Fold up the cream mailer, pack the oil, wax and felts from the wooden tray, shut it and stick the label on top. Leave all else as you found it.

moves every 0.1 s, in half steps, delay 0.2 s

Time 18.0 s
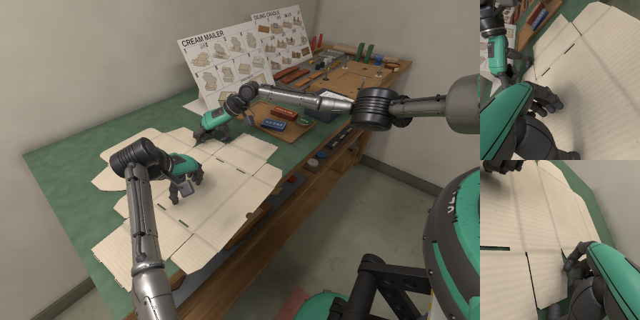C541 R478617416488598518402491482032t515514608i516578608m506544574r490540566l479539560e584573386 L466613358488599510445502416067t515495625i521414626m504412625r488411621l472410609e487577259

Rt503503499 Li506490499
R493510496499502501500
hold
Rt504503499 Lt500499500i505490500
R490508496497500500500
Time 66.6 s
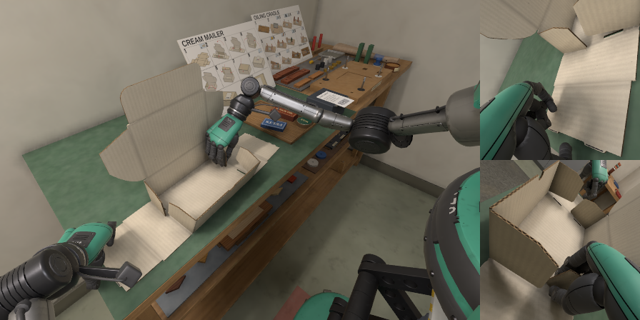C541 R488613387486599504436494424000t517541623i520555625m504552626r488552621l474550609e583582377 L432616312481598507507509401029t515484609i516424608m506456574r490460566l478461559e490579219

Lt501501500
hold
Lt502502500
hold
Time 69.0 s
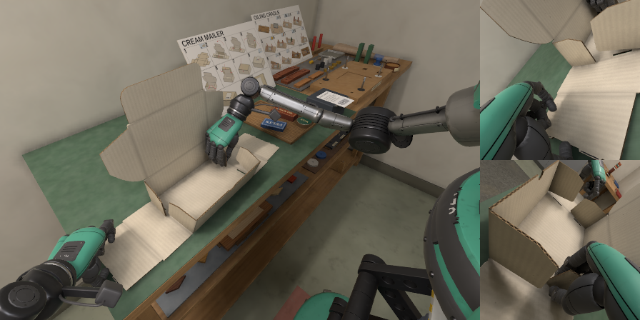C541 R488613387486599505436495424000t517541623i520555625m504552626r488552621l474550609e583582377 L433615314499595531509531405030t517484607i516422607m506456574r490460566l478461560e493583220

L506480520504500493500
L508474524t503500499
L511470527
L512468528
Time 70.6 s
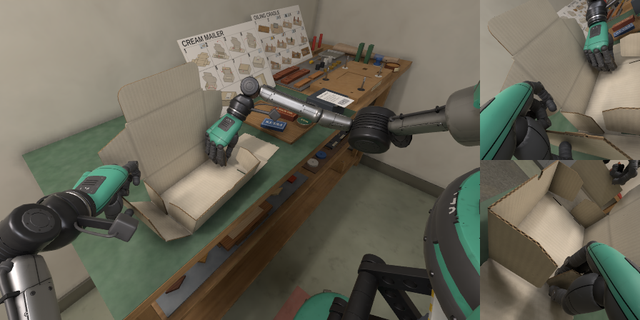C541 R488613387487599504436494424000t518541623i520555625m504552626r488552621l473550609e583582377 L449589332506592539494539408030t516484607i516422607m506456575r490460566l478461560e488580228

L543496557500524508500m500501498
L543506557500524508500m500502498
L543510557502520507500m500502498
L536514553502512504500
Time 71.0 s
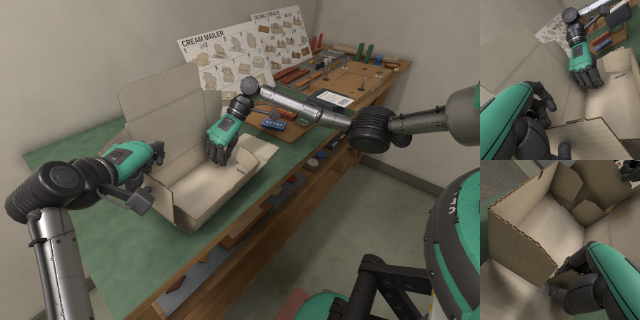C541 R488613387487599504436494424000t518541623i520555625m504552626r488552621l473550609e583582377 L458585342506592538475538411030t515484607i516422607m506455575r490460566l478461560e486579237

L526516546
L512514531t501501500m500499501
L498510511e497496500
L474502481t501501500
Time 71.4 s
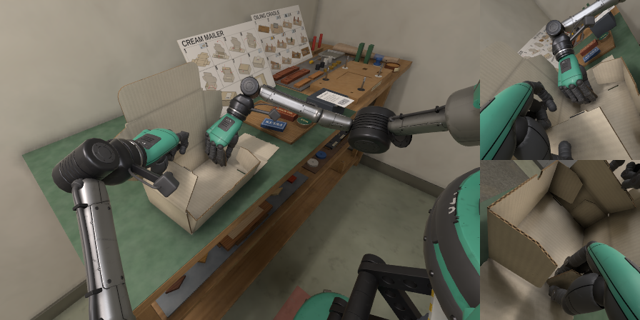C541 R488613387487599504436494424000t518541623i520555625m504552626r488552621l473550609e583582377 L467585351506592538464538414029t516483607i516422607m506457573r490460566l478461560e486580244

L453496453
L443498438
L440500435
L439508437t499500500
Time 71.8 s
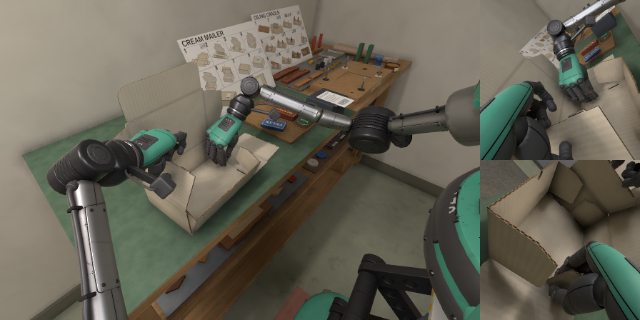C541 R488613387486599504436494424000t518541623i520555625m504553626r488552621l473550609e583582377 L464585348506592538465538414030t517484607i516422607m506456574r490460566l478461560e485579241

L439510437
L438510434
L436504431
L433504429496500499500
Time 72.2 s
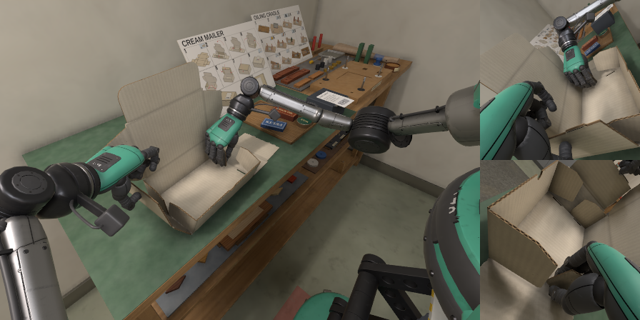C541 R488613387487599504436494424000t518541623i520555625m504553626r488552621l473550609e583582377 L453584334506592539465538415030t516484607i516422607m506456574r490460566l478461560e485577234

L430506426492498500500
L428512425489496503500
L431518430489494503500
L453518456492496503500
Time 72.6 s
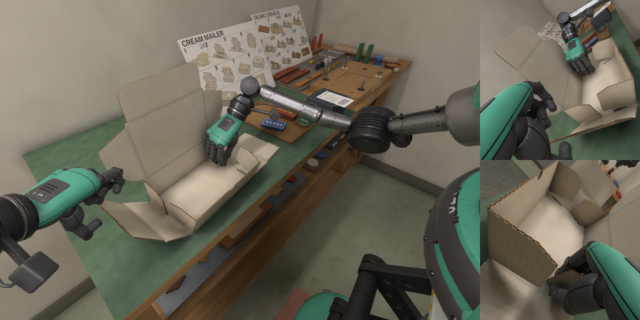C541 R488613387487599504436494424000t518541623i520555625m504553626r488552621l473550609e583582377 L441583318506593537465537414030t516484607i516422607m506456574r490460566l478461560e483574228

L478512485494498500500
hold
hold
hold
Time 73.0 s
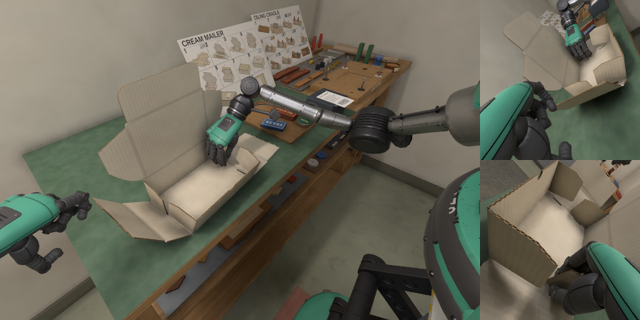C541 R488613387487599504436494424000t518541623i520555625m504552626r488552621l473550609e583582377 L432585307503595532466532411030t516484607i516422607m506456574r490460566l478461560e482571225

hold
Lt500500501i499499502
Lt501504508i498494510
Lt501513515i498481515
Lt497522514i500476512
Lt497521507
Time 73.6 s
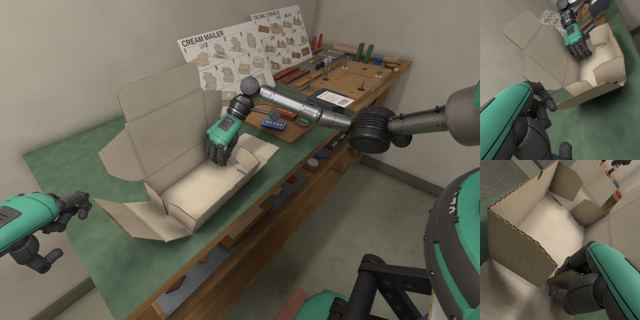C541 R488613387487599504436494424000t518541623i520555625m504553626r488552621l473550609e583582377 L432585307503595532467531411032t516485610i515419612m506456574r490460566l478461560e482571225

Lt501513501i501496501
Lt501505500i500499500
Li500499500
Lt499502500
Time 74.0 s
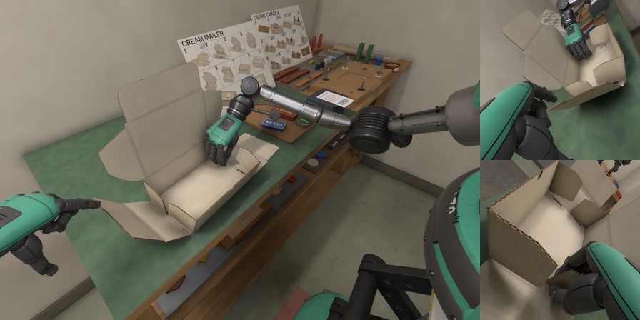C541 R488613387487599504436494424000t518541623i520555625m504552626r488552621l473550609e583582377 L432585307503595532467531411068t515509623i515396624m506456574r490460566l478461560e482570225

Lt500499501i501502501
L499510501501498499500i500502501
L503514497503496500500t500497501
L507516493504496498500i500501500
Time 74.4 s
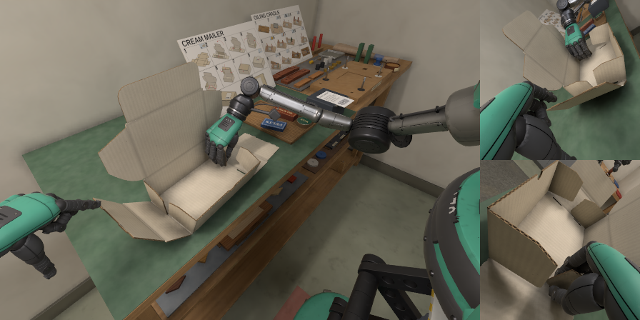C541 R488613387487599504436494424000t518541623i520555625m504552626r488552621l473550609e583582377 L432585308503595532467531411071t515512623i515395624m506456574r490460566l478461560e482571225

L510514493503496497500t500493502i500506502m500500498r500500499l501500499
L510514493503494497500t500496500i500503500m500501500r500500501l501500500e514504467
L508514491504494498500t500497501i500501500r500499500
L508516491504494498500t500502499i500498499m500500501r500500501
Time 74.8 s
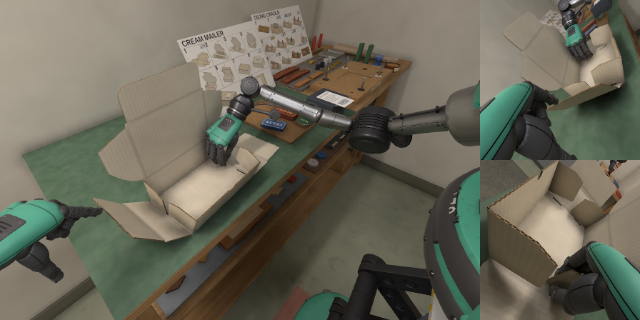C541 R488613387487599504436494424000t518541623i520555625m504552626r488552621l473550609e583582377 L434586306503594534469533411064t515507625i515401626m506456574r490460566l479461560e485573221

L510514493503496497500t500498500i500504500
L508514494503496497500
L508514494504494498500t500495500i500504500
L508514491504494498500t500497500i500503500
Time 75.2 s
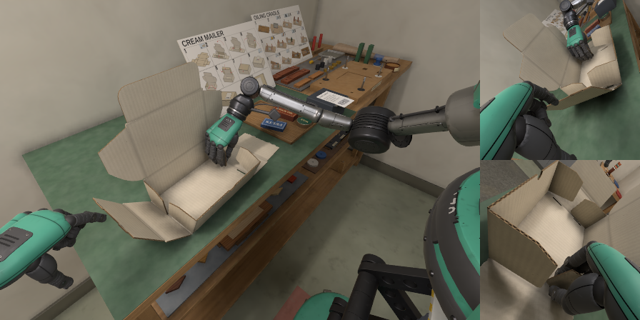C541 R488613387487599504436494424000t518541623i520555625m504552626r488552621l473550609e583582377 L438588303502593537473536411060t515505625i515403626m506457574r490460566l479461560e488574215

L510514493503496497500t500497499i500503499
L510514493503496497500i500504500
L508514491503494497500t500496500i500505500
L508514491504494498500t500495500i500506500
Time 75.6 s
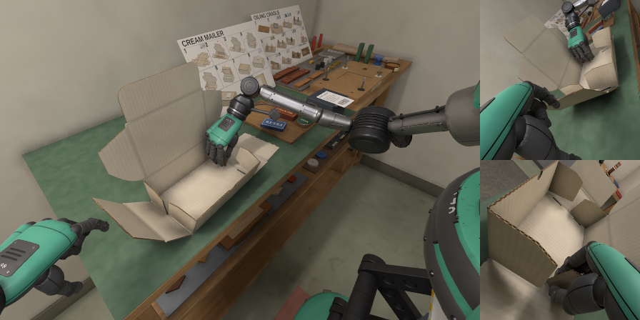C541 R488613387487599504436494424000t518541623i520555625m504553626r488552621l473550609e583582377 L441589301501592540477539411052t516500625i515409626m506456574r490460567l479461560e492575209

L510514493504496498500t500495500
L511516494503494497500t500496500i500505500
L513518495503492497500t500495500i500504500
L514524505503492497500
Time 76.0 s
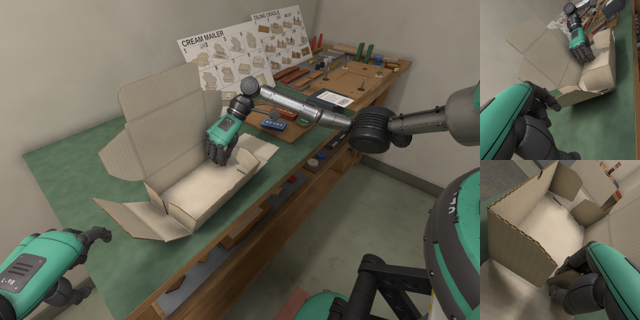C541 R488613387487599504436494424000t518541623i520555625m504553626r488552621l473550609e583582377 L444590298500590543481542411043t516494624i515415625m506456574r490460567l479461560e496576205

L516528515501490496500t500496500
L522534529500486494500t499500500i500501500r500500499e519506485
L530536539501482493500t500496500i500506500m500500498r500500498l500500499e521506484
L537530545501480493500t500498500i499500500m501500500r500500499l500499500
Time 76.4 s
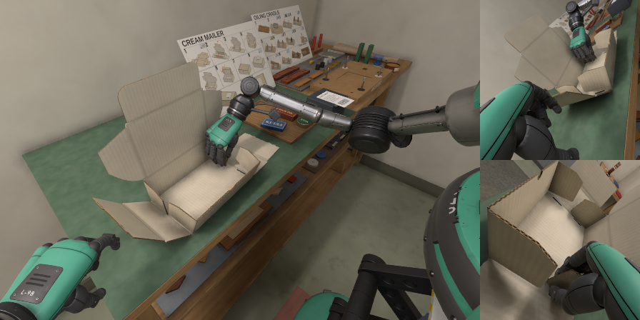C541 R488613387487599504436494424000t518541623i520555625m504552626r488552621l473550609e583582377 L448593298499590544487544411037t516490624i515419625m506456574r490460567l479461560e501578201

L541516547504478493500i500498500m500500501l500500501
L544506550505474494500m500500501r500500501l500500501
L545504548505472494500
L541504544501466496500e520510494
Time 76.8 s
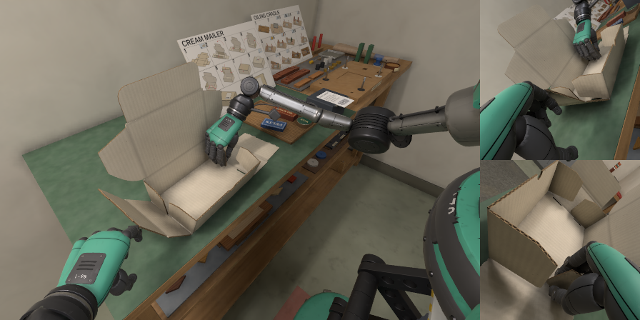C541 R488613387487599504436494424000t518541623i520555625m504552626r488552621l473550609e583582377 L456598305497589545501545411034t515487624i515420625m507457574r490460565l479461560e505579198

L537500540500458497500e534536510
L526498530501460499500e542550523
L509500517503474500500e527536517
L496506507500490500500e507514507
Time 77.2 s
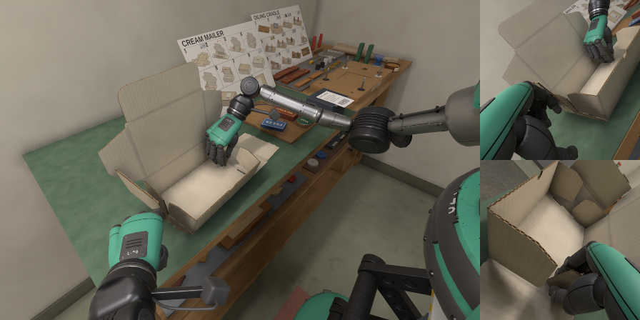C541 R488613387487599504436494424000t518541623i520555625m504552626r488552621l473550609e583582377 L465597313488589545524546415034t515487624i515419625m506456574r490460566l479461560e509582197

Le499502501
hold
L500506511500490500500
L514506524500470500500
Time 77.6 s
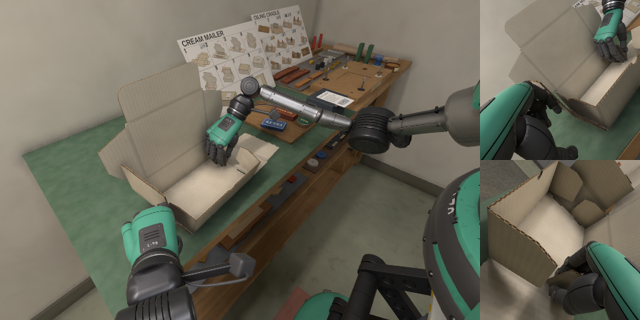C541 R488613387487599504436494424000t518541623i520555625m504552626r488552621l473550609e583582377 L467596315483588544533547418034t515487624i515419625m506456574r490460566l479461560e513587199

L522506532501450501500
L522504535504440504500
L519506532504436507500
L518508531504436507500e601550608
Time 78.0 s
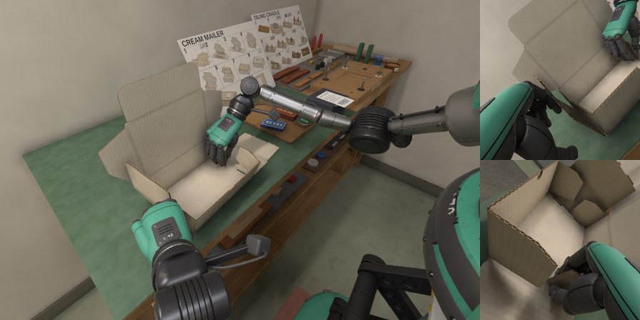C541 R488613387487599504436494424000t518541623i520555625m504552626r488552621l473550609e583582377 L469596318474588541548548426034t515487624i515419625m506456574r490460566l479461560e522597208

L518508531504436507500e562528591
L518508533504438507500e517514579
L510506534504448504500e480508569
L491504533500472497500i500501500e454502552
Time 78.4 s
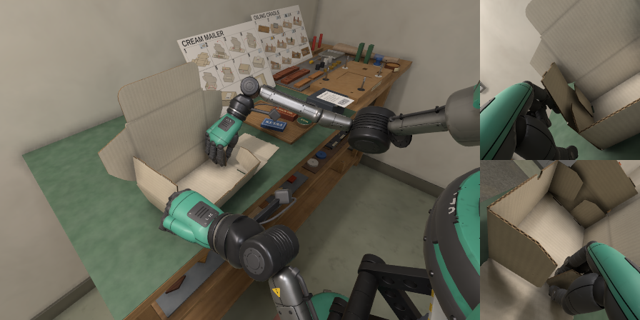C541 R488613387486599504436494424000t518541623i520555625m504553626r488552621l473550609e583582377 L474596322455585528572553456034t515487624i515419625m506456574r490460566l479461560e541608228

L473504532495494490500e438496537
L466502531494504486500e433490528
L468504528495514487500e438488511
L481506523496534493500e450486475
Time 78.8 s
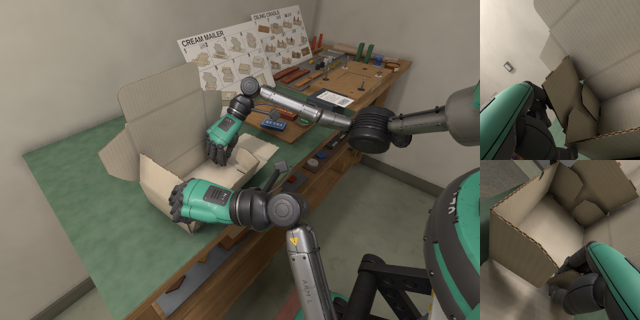C541 R488613387486599504436494424000t518541623i520555625m504553626r488552621l473550609e583582377 L474596327450585518581553474035t515488624i515420625m506456574r490460566l479461560e534609239

L492508517496550496500t501498500e457486446
L496508513496550493500e460482449
L498510514494538489500e461484472
L499512521491524486500e469488504
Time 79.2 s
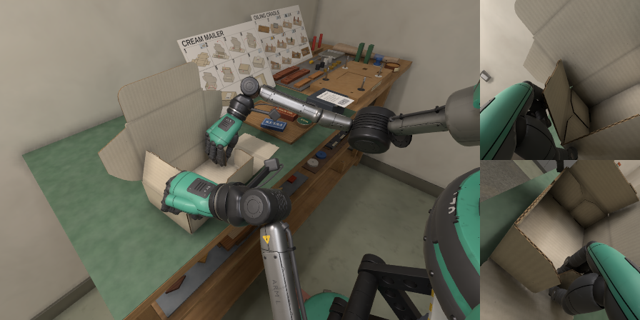C541 R488613387486599504436494424000t518541623i520555625m504553626r488552621l473550609e583582377 L471596331459588524576548456035t514488624i514420625m506456574r490460566l479461560e523606235

L502520527487512482500t500497500e475494529
L501526528481506477500
L498532526474508473500i503501501
L494532524471516470500
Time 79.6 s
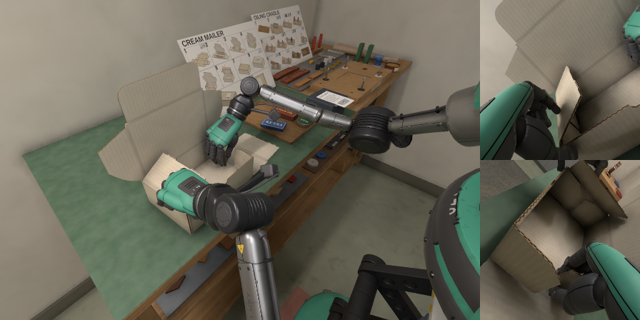C541 R488613387487599504436495424000t518541623i520555625m504552626r488552621l473550609e583582377 L472596333471592526570539440035t515488624i513419625m506456574r490460566l479461560e517603234

L494532521468524476500t501498500i502501501
L496530519462528491500t501495500i501506500m500500499r500500499l500500499
L499530516460524501500t501492499i500509499m500500497r500500497l501500497
L496530513466516498500
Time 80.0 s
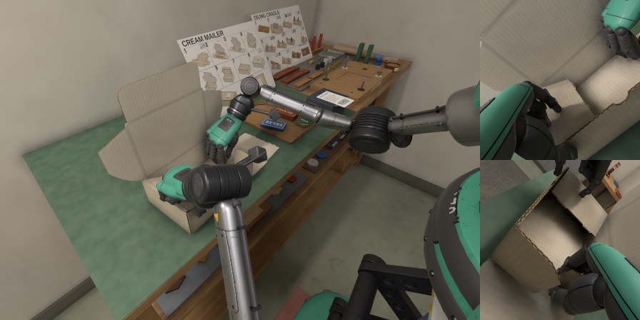C541 R488613387486599504436494424000t518541623i520555625m504553626r488552621l473550609e583582377 L473600337489599511567515428036t515488624i516417626m506456574r490460566l479461560e510601243

L493528510477508492500i500506499m500500497r500500497l501500497
L492522506t500496500i500501500m500500497r500500497
Lt500497500i500499500m500500497l500500498
Lt499498500i499497500r500499499l500499499
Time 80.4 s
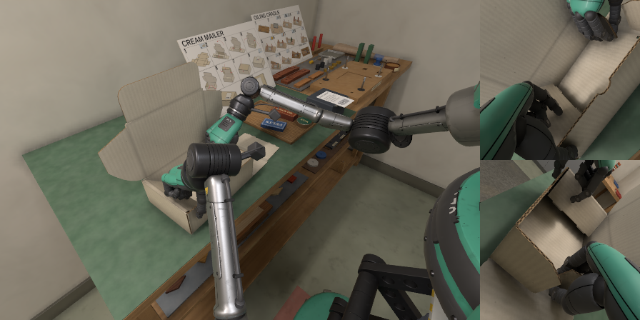C541 R488613387486599504436494424000t518541623i520555625m504553626r488552621l473550609e583582377 L474603338490599491557498418031t516486624i516424625m506456571r490460563l479461557e505597250

Lt499499500
Rt499505499i500497499m500498499 L492514503494492500500i499497500m500500501r500499501l500500501
R499548504t500501500i500499500m500499500 L490514502488480507500t499499500i499497500m500500502r500500502
R499548507t500499500i500501500m500501500r500501500l500501500 L489514500483468515500m500500503l500501502
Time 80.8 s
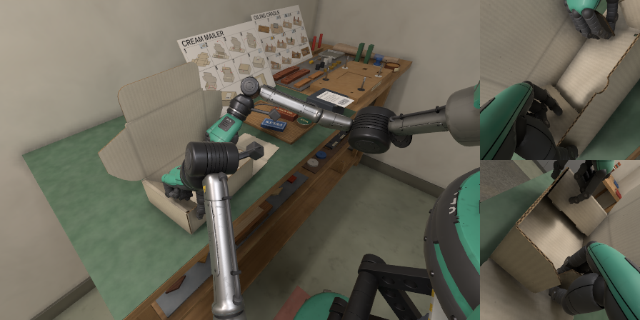C541 R488613387486599504436494424000t518541623i520555625m504553626r488552621l473550609e583582377 L474604338491599490557497418032t516487624i516423625m506456568r490460561l479460555e505597250

R500548508t500498500i500502500m500502500r500502500l500502500 L487510499487466520500t500498500i500500501r500500502
R502548510t500497500i500503500r500503500l500502500 L486506495489472520500m500500502
Rt500496501i500503501m500502500r500503500l500502500 L484504491491484516500l500500501
Rt500493502i500505501m500504500r500504500l499504500 L486504492493494510500r499500501
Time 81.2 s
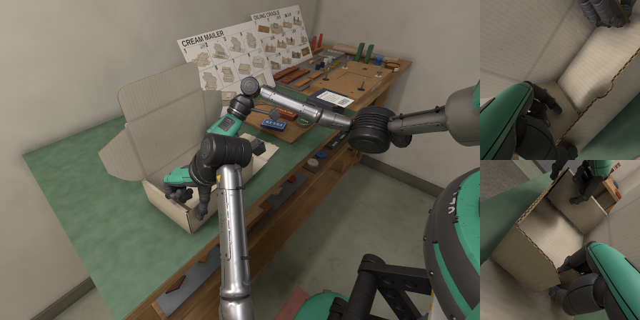C541 R488613388486599504436494424000t518541623i521556625m504554626r488553621l473551609e583582377 L473605337485597480571496429032t515486624i516421625m506456571r491460563l479461557e505596255

Rt500492502i499506501l499504500 L489506495m500500501
Rt499490502 Lr500500501
R500546506t499488503i499506502
Rt499487503
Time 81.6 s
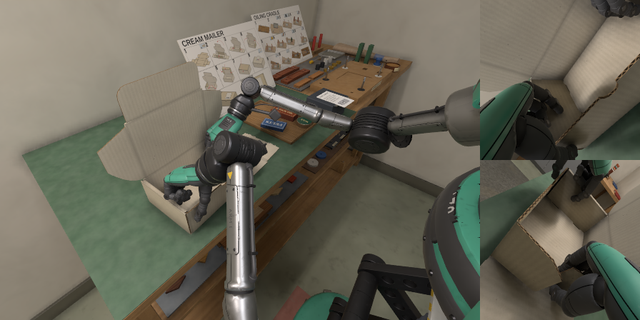C541 R488613388486599503436493424001t518542622i521558624m504558626r488558621l473555609e583582377 L472604335478594475575500434032t516486624i518421626m506456573r490460564l478461558e504595255

Rt499486504i500507503 L490510499500504497500i498500499
Rt499485504 L491510497507520490500t499501500i498499499l501500501
Rt499484504i500508503 L493512496511536483500t499504500i498497500m500500501r500500501
Rt499483504i500509503 L491512495511548480500t499505500i498496500l500500501
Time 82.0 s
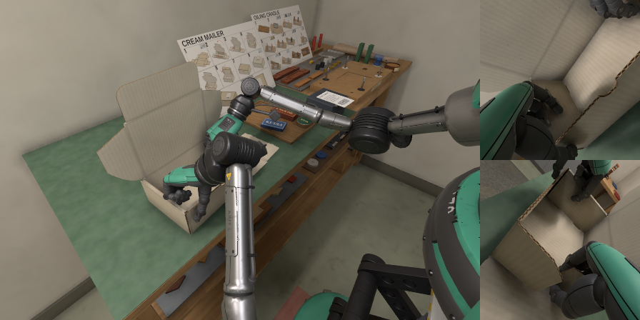C541 R488613388486599503436493424002t518541621i520557624m504558625r488558621l472556609e583582377 L472604335478595476573500431032t516485624i517420625m506456573r490460565l478461558e504596254

Rt499483504i501510503m501502500 L490510493509554481500t500503500
Rt499482504i501510503 L487508491508556483500
Rt498482505i501511503m500501500 L485508489505558483500t500499500i499501500
Rt496485504i501507502m499502499r499503501l500508500 L481508491504560484500i499503500
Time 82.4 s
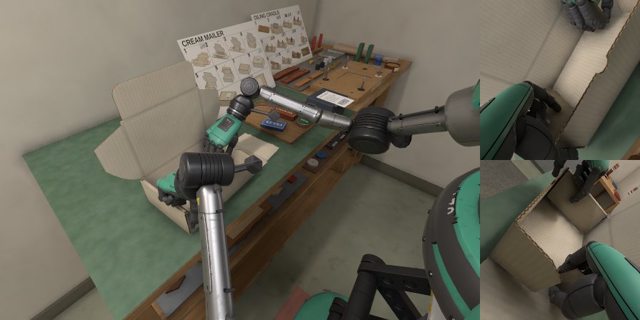C541 R487613388486599503436493424004t519539621i520558624m505559626r488558621l472556609e583582377 L471605333485598490546498411038t515489624i515416625m506457574r490460566l479461559e503596245

Rt497494502i501502501m499500499 L476510494502560486500t500497500i500505500
Rt497497501i501499500m499499499 L473512499501560487500t500498500i500502500
Rt497498501m500496500r500495500l500495500 L473514505500560489500t500494500i501506500m500500501r500500499l500500499
Rm500497500 L478514509498556490500t501494500i501507500m500500499r500500497l501500497
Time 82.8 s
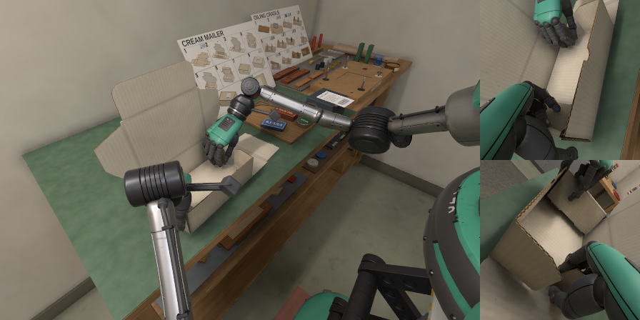C541 R488613388485599503435493424006t518539621i520560624m504560625r487561622l472563609e583582377 L469604332491600498505498400036t515488624i515416625m506457572r490460566l478461559e498593239

L481514512497548492500t501493500i501508500m500500497
L486514512497538492500t500494499i500508499r500500497l501499497
L489512512497530494500t500495499i500508499m500499498r500500497l500500498
L492510512498528496500t500495499i500507499m500499499r500500497l500500498
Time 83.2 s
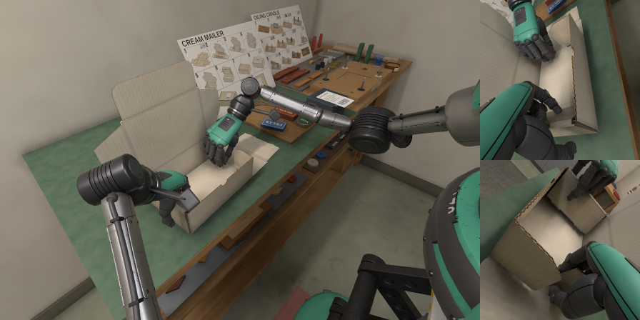C541 R488613388485599503435493424004t519540621i520560624m504557625r487556622l472557609e583582377 L466604334496600499469498405026t516481624i515421625m506457568r490460563l479461557e493588243

L491510513498526496500t500496500i501507500m500499499l500499498
L493508513496526496500t500496500i501506500r499499498
L493508513493522499500t500497500i501506500l500499499
L498506514489514506500t500497500i500506500r500499499
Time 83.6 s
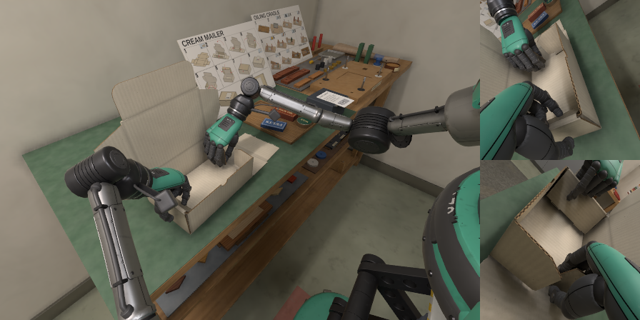C541 R488613388486599503435493424004t519540621i520560624m504557625r487555621l472557609e583582377 L465605335498600499451498413018t516475623i515427625m506456566r490460560l479460554e490584249

L500508514483508512500t500497499i500506499r500499499
L502514513476504516500t500496499i500505499
L499520510474500516500t500494499i500505499
L497524506t500492499m500500499l500500499
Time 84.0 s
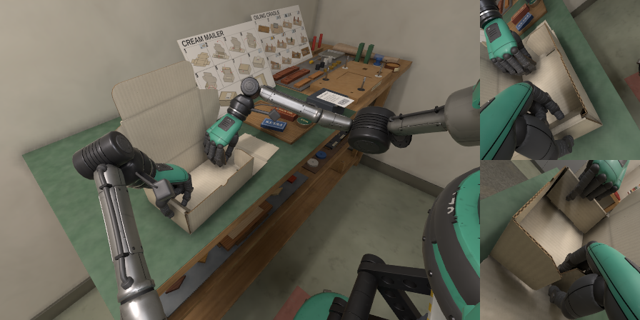C541 R488613388486599503435493424004t519540621i520560624m504557625r487555621l472557609e583582377 L466605337493599490443488419014t516473623i516433624m506456566r490458559l478459553e488581254

L496524504t500491499i500504500m500500498r500499498l500499499
Lt501490498l500499498
Lt501493499
Lt500495499i500501500
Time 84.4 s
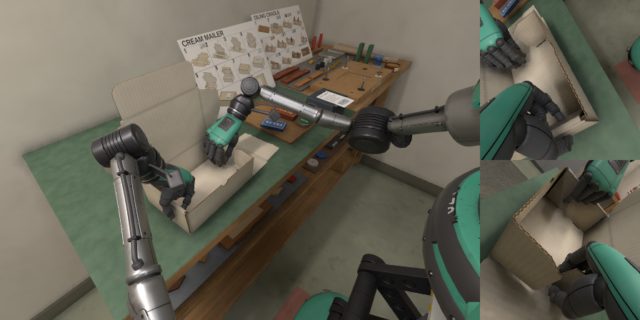C541 R488613388486599503435493424004t519540621i520560624m504557625r487555621l472557609e583582377 L466607337487597481445477420011t515471624i515435624m507456564r490458557l478459552e488579257

Lt500497499i500499500m500500501r500500501l501500501
L496512504500500500500t501493499i501502500m500500502r500501502l501501502
L496510504501502501500t501486496i501508498
L497508503501504501500t502482494i502514496
L496508502503504503500t502481494i502514496
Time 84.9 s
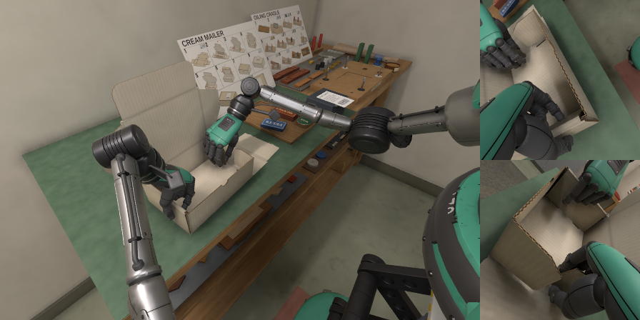C541 R488613388486599503435493424004t519540621i520560624m504557625r487555621l472557609e583582377 L466608337486597481445477420011t515472624i516435625m507456565r490458558l479459553e488579257

L494508503503504503500t502480494i502517495
L494508503503506503500t502479493i502518494
Lt502479493i503519494
L494508503t502478492i503520493r500499499
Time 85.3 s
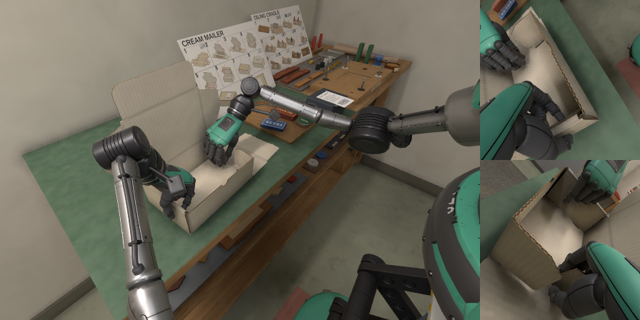C541 R488613388486599503435493424004t519540621i520560624m504557625r487555621l472557609e583582377 L465607336484597484443477421009t516470624i515435624m507456566r490458559l479459553e488580256

L494508503500500500500t502477492i503521493m500500499l500500499
Lt502476491i504522492
Lt502475491l500499499
Lt502474490i504523492m500500499r500500499
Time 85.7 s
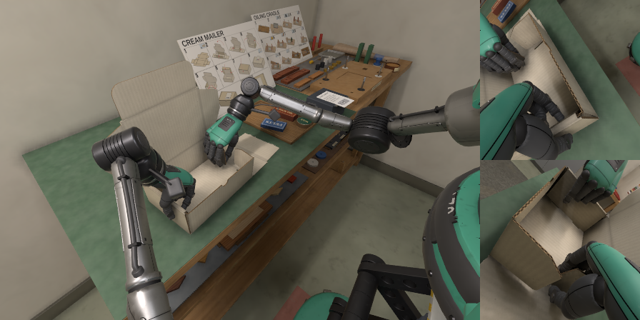C541 R488613388486599503435493424004t519540621i520560624m504557625r487555621l472557609e583582377 L465607336483597486442478422008t516469624i515436624m507456565r490457558l478459553e488580255

Lt502473489i503523491
hold
Lt503472488i504522491m500500499r499499499l500500499
hold
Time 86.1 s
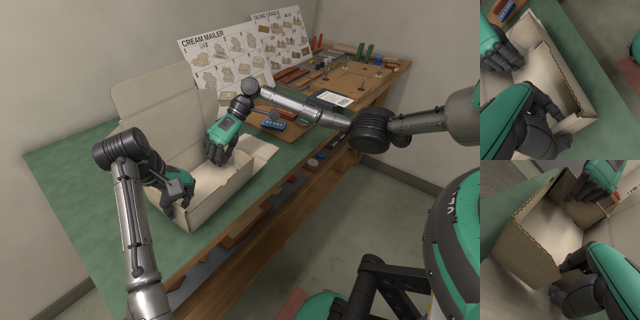C541 R488613388486599503435493424004t519540621i520560624m504557625r487555621l472557609e583582377 L465608336483597485442478422006t516468623i516439624m507455564r490457557l478458552e488580255

hold
hold
L497506506503500497500
L494504503510500493500t502472488i503517492
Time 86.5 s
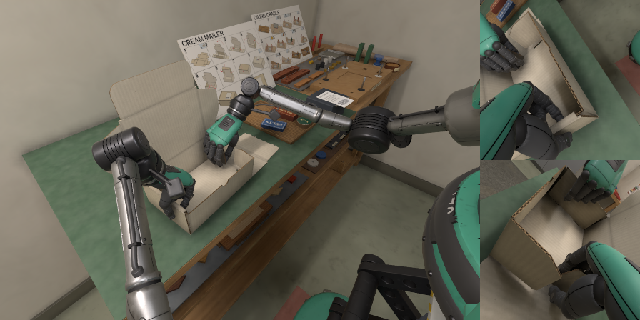C541 R488613388486599503435493424004t519540621i520560624m504557625r487555621l472557609e583582377 L465608336482597485442477422004t516467623i516442623m507454563r489457556l478458551e488580255

L494502500517500485500
L491502497522500482500i503515493
L490502496525500479500i503513494m500502499
L489500495526500481500t503472488i502511495m500502500
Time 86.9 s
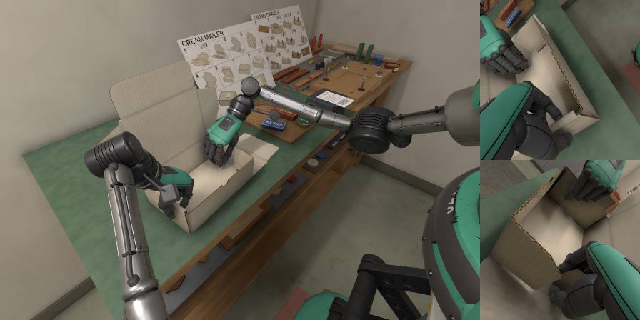C541 R488613388486599503435493424004t519540621i520560624m504557625r487555621l472557609e583582377 L465607336488599492440486421004t516468624i517445622m506453564r489457556l478458551e488581253

L487502493525498479500i501510496m500502500
L486502492525498479500i501508496m500502500
L484502491525498479500t503469486i501507497m500502500
L484504491519498485500t504467485m500502500
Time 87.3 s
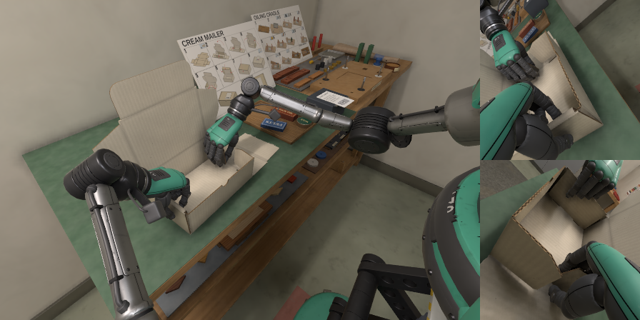C541 R488613388485599503435492424004t519540621i520561624m504557625r487555621l472557609e583582377 L466606336499600507439505421007t515471624i517448621m506449567r489457556l478458551e490584250

Lt504465484m500503500
L486508495
hold
Lt505468485
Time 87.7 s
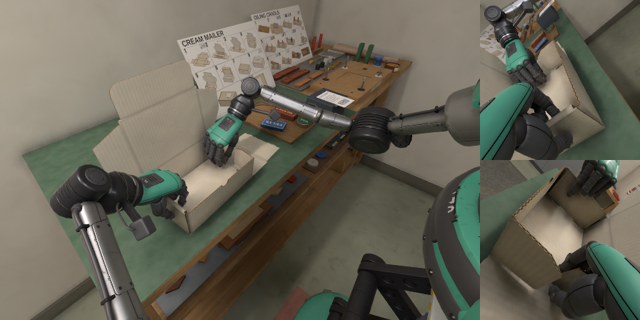C541 R488613388485599503435492424004t519540621i520561624m504557625r487555621l472557609e583582377 L465605336505599516440516422008t515469624i517446622m506446570r489457556l478458551e491586248

hold
Lt504473489i501506498
L489508498496498499500t503478492i500501500r500500499
L489508500489496503500t503482494i500497501
L492508503478496512500t502486495i499495501
L495510506468498522500t502491498i500497501m500503499
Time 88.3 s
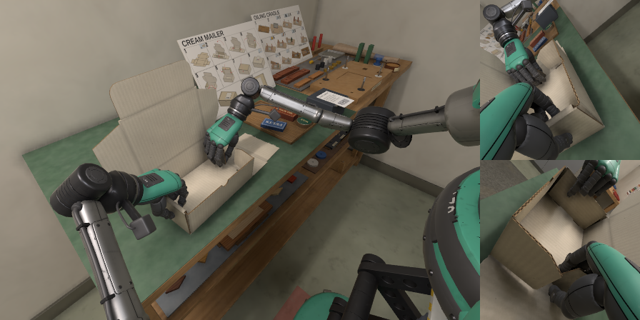C541 R488613388485599503435492424004t519540621i520561624m504557625r487555621l472557609e583582377 L465605336503599514439513421008t515469623i517445623m506446570r490457556l478458551e491585248

L496514507461500527500t500498500i500501500m500500501
L497516509463498525500t499501501i499496501m500508505r500503510l501503509
L499522510472498518500t499497500i500501500r500503509l501502508
L497526509482500510500t500492499i500505499m500504500r500501503l501500503
